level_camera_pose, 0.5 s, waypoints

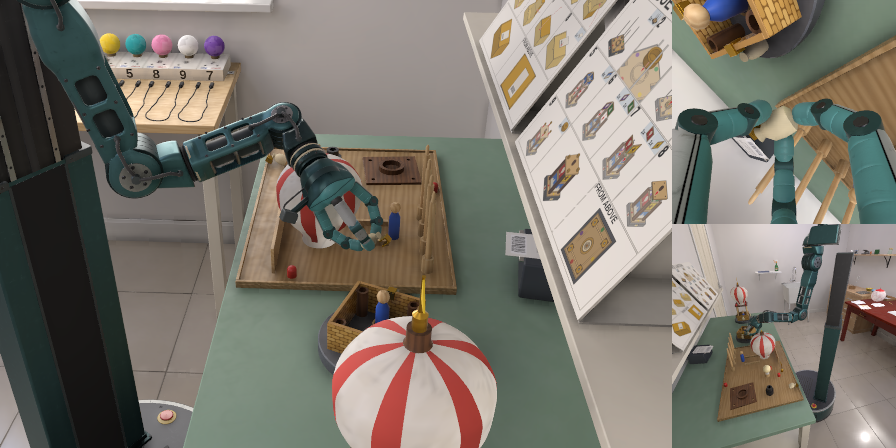R 57 717 1057, 58 78 -24, -9 35 93, 23, tips 0 -21 152, 15 8 150, -18 10 151. Base. Camera 838, 0 54 84, 100 -1 0
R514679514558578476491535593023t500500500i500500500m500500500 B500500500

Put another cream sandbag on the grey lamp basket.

R499680491583540462517547587008t499511495i494496498m511490494
